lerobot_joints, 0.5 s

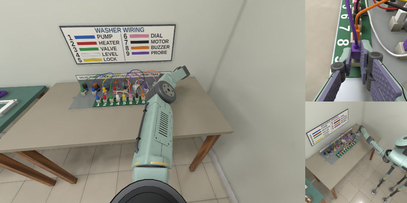R joints 6 99 127 38 97 110 -125, 877 -59 60, -1 81 -59, 100 1 0, 13. Torso joints 598. Base. Head -5 42. Camera 237 -7 551, 74 -6 -67, -9 -100 0
{"j1.pos": 6.4, "j2.pos": 99.2, "j3.pos": 127.1, "j4.pos": 37.9, "j5.pos": 97.0, "j6.pos": 109.7, "j7.pos": -125.0, "grip.pos": 11, "t1.pos": 597.6, "forward.pos": 0.0, "left.pos": 0.0, "turn_left.pos": 0.0, "pan.pos": -5.0, "tilt.pos": 41.9}

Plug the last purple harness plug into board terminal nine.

{"j1.pos": 5.4, "j2.pos": 98.3, "j3.pos": 126.3, "j4.pos": 38.8, "j5.pos": 96.3, "j6.pos": 107.7, "j7.pos": -126.1, "grip.pos": 0, "t1.pos": 596.5, "forward.pos": 0.0, "left.pos": -0.1, "turn_left.pos": 0.0, "pan.pos": -5.1, "tilt.pos": 41.9}
